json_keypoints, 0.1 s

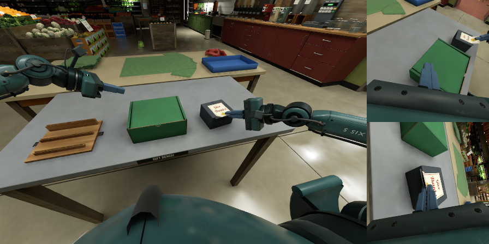R 453 -290 90, 71 51 -48, 52 7 85, 0. L 581 123 181, 36 -76 -54, -90 -43 0, 0. Base. Head -13 43. Camera 110 -18 415, 71 -16 -69, -22 -98 0
{"right": {"points": [367.1, -352.0, 147.2, 447.3, -291.2, 81.0, 457.9, -289.6, 98.4]}, "left": {"points": [537.8, 213.7, 246.3, 572.3, 118.7, 181.0, 590.3, 127.3, 180.9]}, "base": [0.0, 0.0, 0.000], "head": [-0.223, 0.755]}

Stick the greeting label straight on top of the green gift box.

{"right": {"points": [367.4, -351.9, 150.1, 446.8, -291.4, 82.4, 459.3, -289.6, 102.9]}, "base": [0.1, 0.0, 0.000]}
